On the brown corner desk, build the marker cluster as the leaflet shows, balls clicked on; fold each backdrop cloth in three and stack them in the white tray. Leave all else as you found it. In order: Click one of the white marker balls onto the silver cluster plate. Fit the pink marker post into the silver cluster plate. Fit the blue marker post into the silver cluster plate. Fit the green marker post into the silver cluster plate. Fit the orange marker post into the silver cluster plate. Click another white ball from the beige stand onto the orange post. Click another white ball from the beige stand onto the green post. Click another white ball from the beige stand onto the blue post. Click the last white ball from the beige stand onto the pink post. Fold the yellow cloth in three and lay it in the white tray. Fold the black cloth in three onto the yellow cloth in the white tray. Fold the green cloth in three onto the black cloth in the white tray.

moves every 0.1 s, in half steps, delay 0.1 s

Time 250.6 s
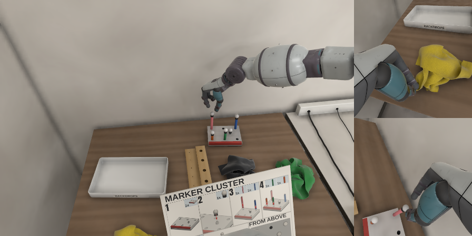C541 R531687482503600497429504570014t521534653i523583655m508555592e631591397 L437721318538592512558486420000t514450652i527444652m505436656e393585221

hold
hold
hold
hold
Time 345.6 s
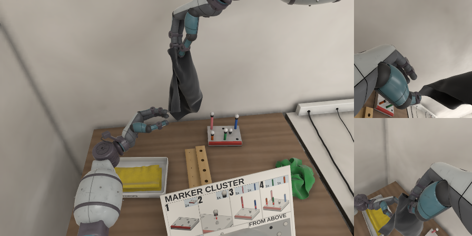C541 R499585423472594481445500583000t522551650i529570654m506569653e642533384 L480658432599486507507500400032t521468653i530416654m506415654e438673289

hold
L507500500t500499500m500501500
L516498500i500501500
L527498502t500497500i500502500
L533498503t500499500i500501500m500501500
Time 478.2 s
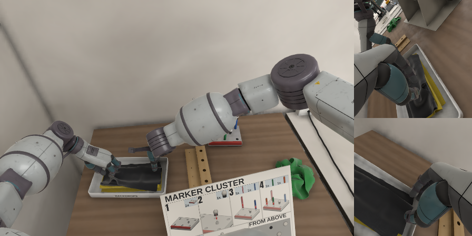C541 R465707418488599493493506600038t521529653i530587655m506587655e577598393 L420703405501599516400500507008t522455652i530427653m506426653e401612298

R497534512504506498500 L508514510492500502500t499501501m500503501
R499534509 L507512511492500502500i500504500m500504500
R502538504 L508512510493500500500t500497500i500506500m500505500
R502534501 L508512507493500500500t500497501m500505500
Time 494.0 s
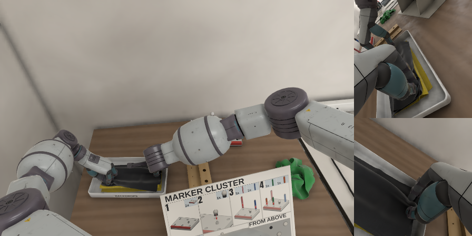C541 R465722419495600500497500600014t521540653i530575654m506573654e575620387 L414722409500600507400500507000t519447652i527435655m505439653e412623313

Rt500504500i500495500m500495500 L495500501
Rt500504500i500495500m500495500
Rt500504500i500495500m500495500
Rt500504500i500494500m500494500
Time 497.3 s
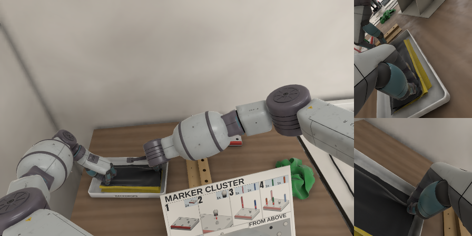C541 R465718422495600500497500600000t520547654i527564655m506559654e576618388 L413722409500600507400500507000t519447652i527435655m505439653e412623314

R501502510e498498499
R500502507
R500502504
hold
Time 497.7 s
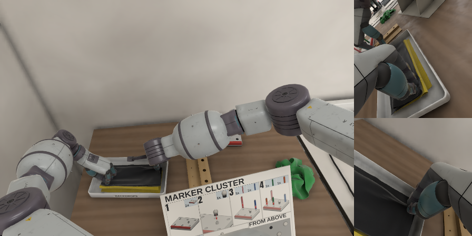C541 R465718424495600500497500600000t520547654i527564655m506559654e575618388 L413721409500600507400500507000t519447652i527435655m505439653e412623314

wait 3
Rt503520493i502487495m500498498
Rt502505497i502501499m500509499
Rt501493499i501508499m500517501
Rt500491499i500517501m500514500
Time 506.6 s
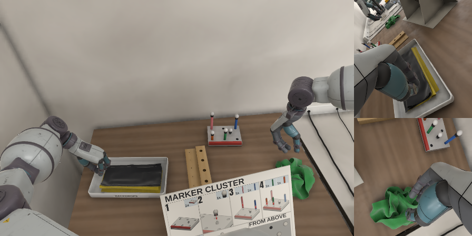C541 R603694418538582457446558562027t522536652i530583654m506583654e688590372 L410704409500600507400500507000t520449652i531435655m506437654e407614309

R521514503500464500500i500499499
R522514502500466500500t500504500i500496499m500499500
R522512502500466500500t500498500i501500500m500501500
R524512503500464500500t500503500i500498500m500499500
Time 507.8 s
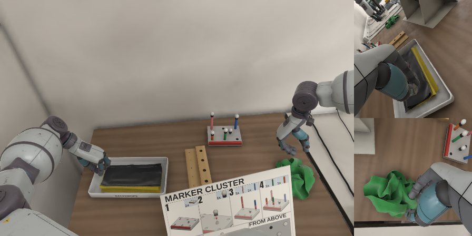C541 R612699420553582479424557531027t522534653i530582654m506582654e689592370 L411704409500600507400500508000t520449652i531435655m506437654e407614309

R523520500498466499500t500500501i500500501
R522520499498464499500t500502500i500499500
R520522498499464502500t500499500
R518522497499466502500e505502496
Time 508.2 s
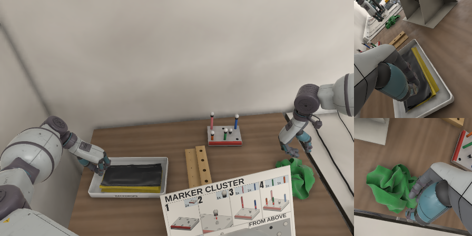C541 R616702421557582491419558513025t522536653i530582655m506581654e690593369 L411704409500600507400500508000t520449652i531435655m506437654e407614309

R515520497500472500500
R512514500500480500500
R507508500500490500500
hold
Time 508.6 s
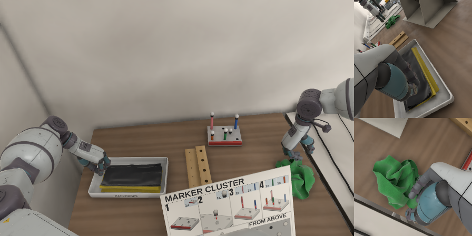C541 R620706421557582503418557496025t522535653i530581654m506581654e691594368 L411704409500600507400500507000t520449652i531435655m506437654e407614309

hold
R498504499499500502500
R500508500500500504500
R500512500500500507500
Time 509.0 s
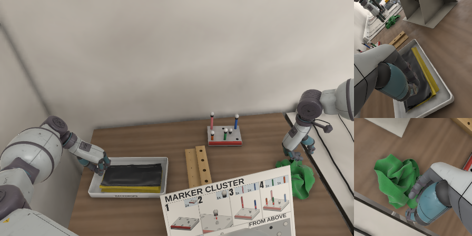C541 R620706421557582503418557495025t522535653i530581654m506581654e691594368 L411704409500600507400500507000t520449652i531435655m506437654e407614309

R501514503500500507500
R501518503499500509500
R502518501499500509500
R503520499499500509500
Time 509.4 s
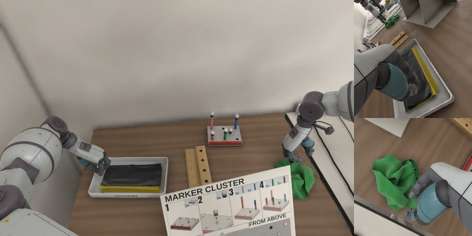C541 R620709421553585503416553495025t522535653i530581654m506581654e692595367 L411704409500600507400500508000t520449652i531435655m506437654e407614309

R502518501499500509500
R502518501499500509500
R500518500500500507500
R500520500
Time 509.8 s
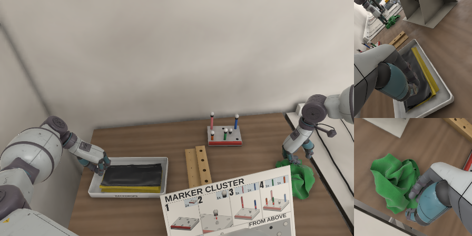C541 R620714421547588503412547494025t522535653i530581654m506581654e694597366 L411704409500600507400500507000t520449652i531435655m506437654e407614309

R499518502
R500518500
R503516499
R507514500e499500502
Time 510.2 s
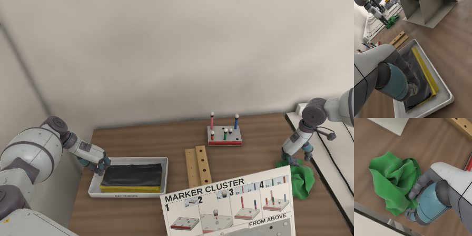C541 R620717422546589503411546494025t522535653i530581654m506581654e693599366 L411704409500600507400500507000t520449652i531435655m506437654e407614309

R512508500e503496499
R512504500
R510504499
R505502499
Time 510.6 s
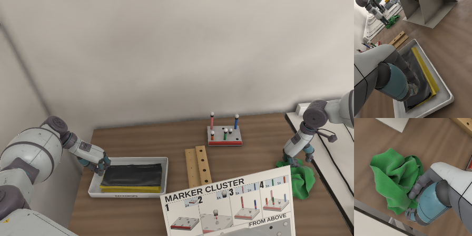C541 R622720421546589503411546495025t522535653i530581654m506581654e693599365 L410704409500600507400500507000t520449652i531435655m506437654e407614309

Li500502499
hold
hold
R497500501
R495500501
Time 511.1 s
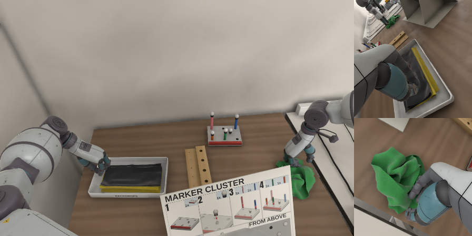C541 R622720421546589503411546495025t522535653i530581654m506581654e694599365 L410704409500600507400500507000t520449652i531435655m506437654e407614309

R490500501
R487500499
R488504497
R491506499
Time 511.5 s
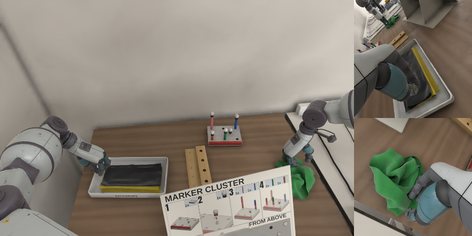C541 R620720421546589503411546494025t522535653i530581654m506581654e693600366 L411704409500600507400500507000t520449652i531435655m506437654e407614309

R496508500m500501500
R498506499
R499506497
Ri500501501
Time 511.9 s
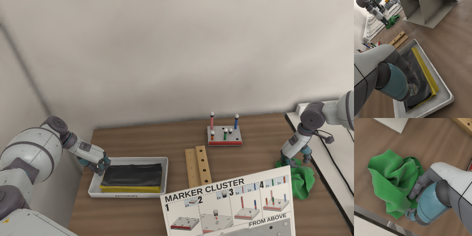C541 R619721421546589503411546495025t522535653i530581654m506581654e692600367 L411704409500600507400500508000t520449652i531435655m506437654e407614309

hold
Rm500501501
R500500500499500502500t500499500i500502500
R502500501499500506500m500501501
R504502500500500512500t500498500i500503500m500502500
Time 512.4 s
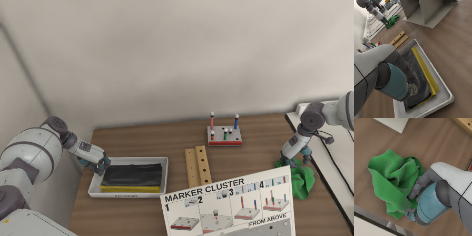C541 R619721421545589503411545494025t522535653i530581655m506581655e692601367 L410704409500600507400500507000t520449652i531435655m506437654e407614309

R509502501500500516500i500503500
R510502499498500520500t500498500i500504500m500503500
R510504499498500522500m500503500 Li500501499
R512504500497500524500i500503500m500503500
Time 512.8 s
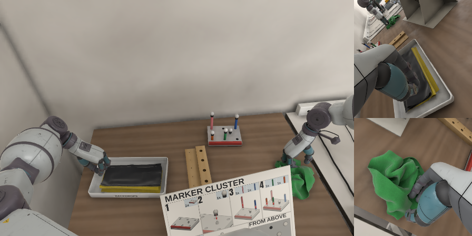C541 R620721421538593502408538494029t521533653i530583654m506583655e696602363 L410704409500600507400500508000t520449652i531435655m506437654e407614309

R512504500498500527500t500499500
R513506498498500527500
R513508498499500525500i500499500
R510506499499500525500
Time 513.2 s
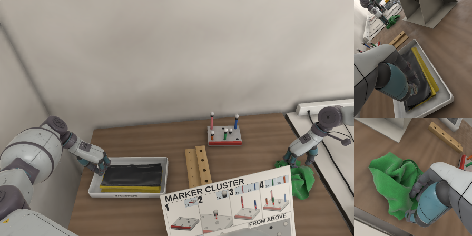C541 R621722421518598501402519494033t521532653i530586654m506586654e701604357 L410704409500600507400500507000t520449652i531435654m506437654e407614309

R509506501497500524500i500498500e511512481
R509506501498500522500m500499500
R507504500499500518500 Li499502500
R506506497498500515500
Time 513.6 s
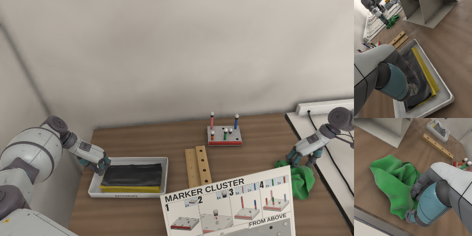C541 R622723421504600500400504493033t521532653i530585654m506586654e703607352 L411704409500600507400500508000t520449652i531435654m506437654e407614309

R504502500m500499500
hold
hold
Li500502499
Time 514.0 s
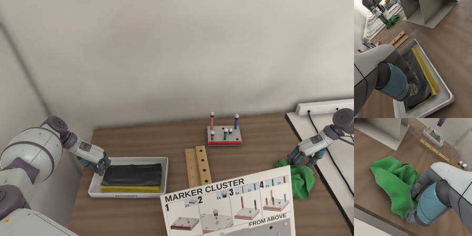C541 R623724421495600500400495493032t521532653i530584654m506584654e704609351 L411704409500600507400500507000t520449652i530435655m506437654e407614309

hold
Rt500502500i500498500m500498500
R500502500t500505499i500497499
Rt501514497i500492498m500495499
R500502500t502521494i500487496m500493497
Rt502519495i500488497m500493498
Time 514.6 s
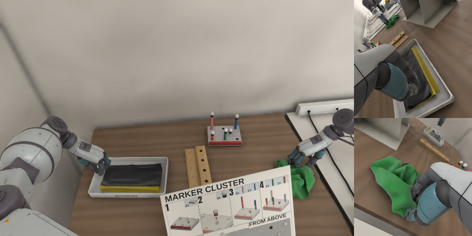C541 R623724421495600499400495493023t522538652i530580653m506582654e704609351 L411704409500600507400500508000t520449652i530435655m506437654e407614309

Ri500492498m500495498
Rt500507498i500495499m500496499
Rt500507498i499493499m500496500
Rt501508497
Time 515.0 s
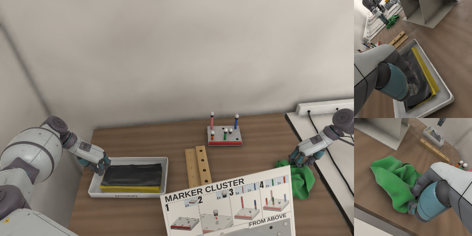C541 R623724421495600499400495493001t523552649i530572652m506574652e704609351 L411704409500600507400500508000t520449652i530435655m506437654e407614309

Rt501508498i500492498m500497500
Rt500506498i500494498
Rt500502500i500497499m500499500
Rt500500501i500497500m500500501
hold
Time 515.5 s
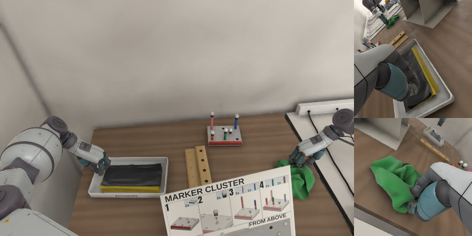C541 R623724421495600499400495493000t523551650i530571653m506572652e704609351 L411704409500600507400500508000t520449652i530435655m506437654e407614309

R500498500t500503499i500496499m500499500
R500496500t501512496i500491497m501495499
R500496500t501515494i500489496m501494498
hold
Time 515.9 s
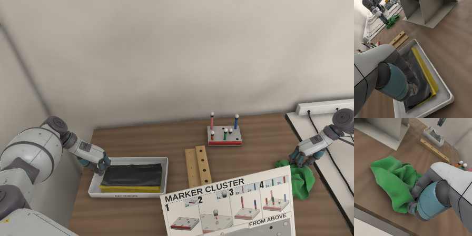C541 R623724421495600499400495493000t523550651i530570653m506571653e704609351 L411704409500600507400500507000t520449652i530435655m506437654e407614309

Ri499488496
R500498500m500496499
Rt501515495
R500498500t501516494
Ri500488495m500496498
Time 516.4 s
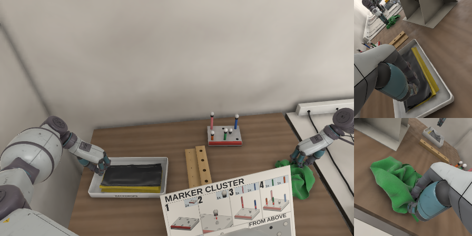C541 R623723421495600499400495493000t522550651i530569653m506568653e705609351 L411704409500600507400500508000t520449652i530435655m506437654e407614309

Rt502517494i500487495
hold
hold
Rm500495498
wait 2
R499494497500502500500i499486495
R499484497499502497500
R499474495501504494500
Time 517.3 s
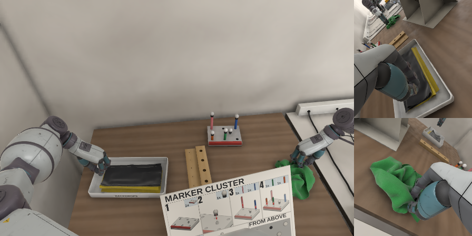C541 R623723420495600499400495494000t522551651i531569654m506567653e705608350 L411704409500600507400500507000t520449652i530435655m506437654e407614309

R499468495501506494500t502518493
R498466492500508496500
R499466490499508497500 Lt500499500
R497466489499510497500
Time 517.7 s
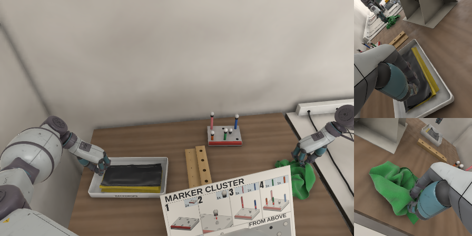C541 R623717419499600500400499498000t522551652i531569654m506567653e707604348 L410704409500600507400500507000t520449652i530435655m506437654e407614309

R495466488500512500500e515474486
R494466490500512500500
R496466491500512500500
R498472492500510500500
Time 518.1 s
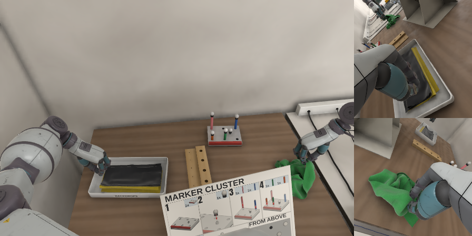C541 R622710417500600500400500506000t522551652i531569654m506567653e711599345 L411704409500600507400500508000t520449652i530435655m506437654e407614309

R499480495499506502500
R498490496
R500498500500502500500
R500500500
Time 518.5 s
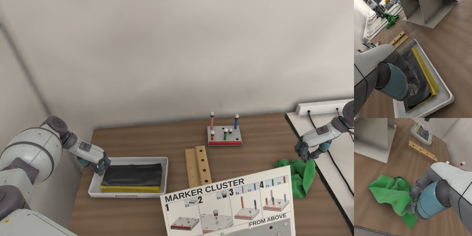C541 R622706415500600500401500511000t522551652i531569654m506567653e713597342 L411704409500600507400500507000t520449652i530435655m506437654e407614309

hold
hold
hold
hold
R497488501 L502492501498500499500
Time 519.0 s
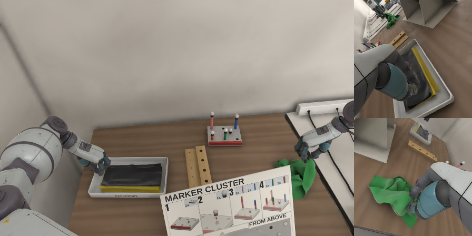C541 R622705415500600500401500511000t522551652i531569654m506567653e713597342 L411704409500600507400500508000t520449652i530435655m506437654e407614309

R494472499 L504484500499498497500
R492454498 L508472502499496497500t501500500i500500499m500499500
R490444494 L509468501499496497500t501503500i500498500m500497500e492480493
R487436495 L512462503499496497500t501508501i500493501m500492501
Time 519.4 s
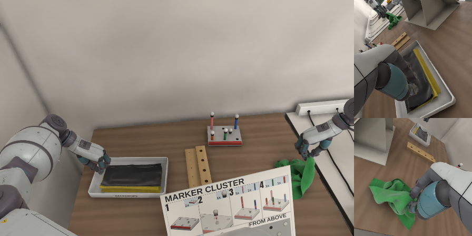C541 R621701415500600500401500511000t522551652i531569654m506567653e714596341 L411701409501600507400501506000t520449652i530435655m506436654e406613309

R487434495 L512460503498496496500t500505501i500496501m500496501
R489438496 L511464502498496496500t500505500i500495500m500495500
R488436497 L510462503t500502500i500498500m500498500
R487436499 L510462503499496497500t500504500i500496500m500496500
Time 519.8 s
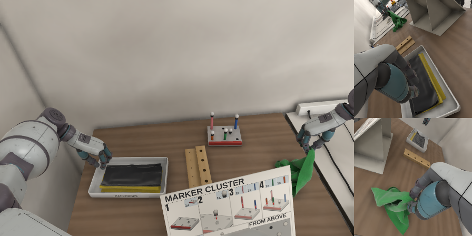C541 R619687414500600500401500511000t522551652i531569654m506567653e716592338 L414693409503600506400503503005t521455653i531429655m506430655e404609307

R487436499 L512462503499496495500t500502500i500498500m500498500
R487438499 L512462503499496495500t501503500i499497499m500496500
R486436501e503480499 L512464503498496496500t501501500i499499499m500498500
R485436503 L512464503498496496500t501503500i500497500m500497500e493482496
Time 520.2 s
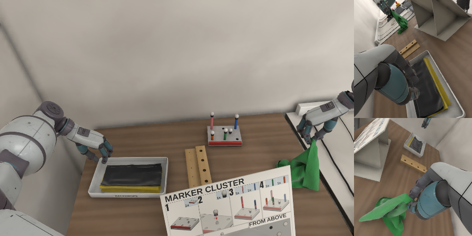C541 R616674414500600500401500511000t522551652i531569654m506567653e717590336 L416685410505600505400505501012t521458653i530426655m506426654e403607306

R485436503 L515468502498496496500m500498500e495482497
R484436504 L515462506500496496500t500503500i500497500m500497500
R485438505 L519470504
R484440504 L521472503500496496500
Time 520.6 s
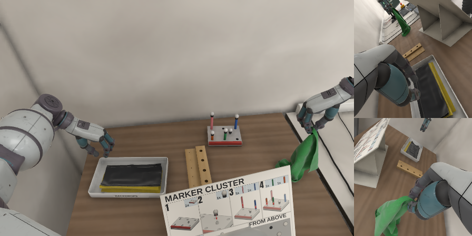C541 R613660414500600501401500511000t522551652i531569654m506567653e717586337 L419678410508600504400508498018t522461653i530423655m506423654e402603305

R483434506 L524470507499496495500i500499500m500499500
R484436504 L524472507500496493500
R484438504 L526474506500496493500
R485438505 L526476506500496496500
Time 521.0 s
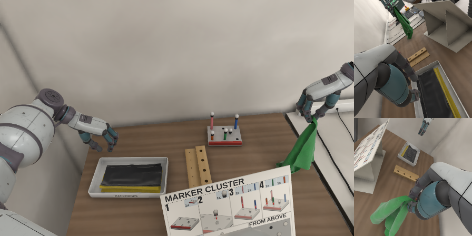C541 R610649415500600500401500511000t522551652i531569654m506567653e716584338 L424672411510599504401510496020t521462653i530422654m506422654e401603304

R484436504 L528474507500496496500t500501500i500499500m500499500
R484438504 L528476507501496494500e498490499
R478440506 L530476508501496494500
R473444507 L530478508501496494500
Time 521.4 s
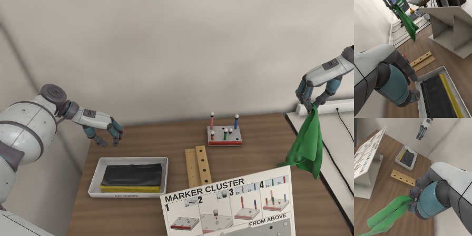C541 R606634416500600500401500511000t522551652i531569654m506567653e715582340 L430667413514599504401515492022t521463653i530421654m506421654e401601303

R467448509 L531480507500496493500t500501500
R464450509 L531478507500496493500
R460452509e475480534 L530476508500496493500i500499500m500499500
R457454510 L530478508500496496500
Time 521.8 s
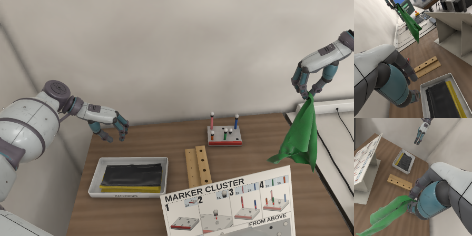C541 R600623417500600500401500511000t522551652i531569654m506567653e711580346 L437662414518598505402519490023t521464653i530420654m506420654e401601303

R453454509 L531478507500496496500t500501500
R452458511 L531478507501496494500
R450460510 L528478507500494493500
R448464509 L530478508500496493500
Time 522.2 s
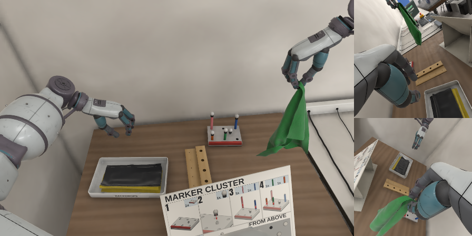C541 R591614419500600500401500511000t522551652i531569654m506567653e706576353 L443657416522597505403522487024t521464653i530419654m506420654e401600303

R447468508e467478536 L531478507501496494500m500499500e497492501
R445474507 L531478507501496494500
R442480503 L531476507501496494500t500501500i500499500
R441486502 L530476508501496494500
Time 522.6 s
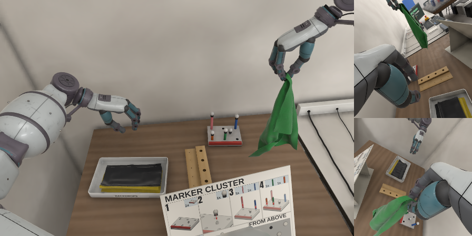C541 R580607421500600500401500511000t522551652i531569654m506567653e698572361 L450653417526597506405526484025t521465653i530419654m506419654e400599303

R438492503 L530478508500496496500
R436496502 L530478508500496496500
R434496501e456484535 L531476507500496493500
R434496501e457482533 L531476507500496493500
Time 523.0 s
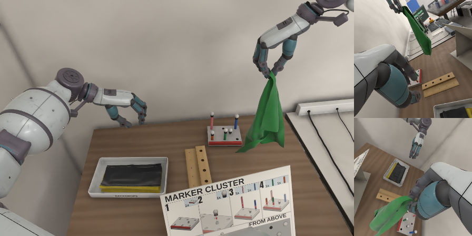C541 R567605421500600500401500511000t522551652i531569654m506567653e690570369 L456648419529596507406529481026t521465653i530419654m506419655e401599304

R436496502e456486532 L531478507501496494500t500501500i500499500m500499500
R448500502e464492525 L525484505500496496500
R462498501e474492517 L518484506500496496500
R481500501e488498509
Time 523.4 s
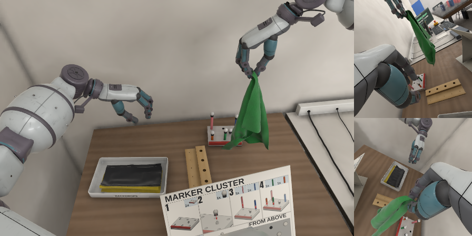C541 R554604422500600499401500511000t522551652i531569654m506567653e681567376 L462643420532594508408533478028t521466653i530418654m506418655e401598305

hold
hold
R501498498
hold
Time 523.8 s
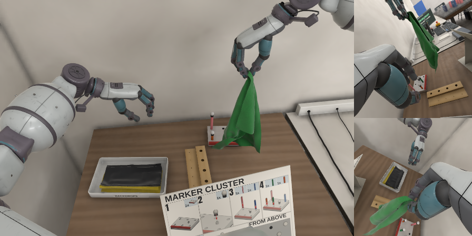C541 R552604422500600500401500511000t522551652i531569654m506567653e680567377 L463642421533594508409534477028t521466653i530418654m505418655e401599305

hold
hold
L500502500
hold
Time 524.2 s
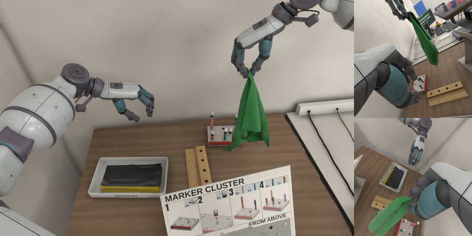C541 R552604422500600500401500511000t522551652i531569654m506567653e680567377 L463642421533594508409534477028t521466653i530418654m505418655e401599305

hold
hold
hold
hold
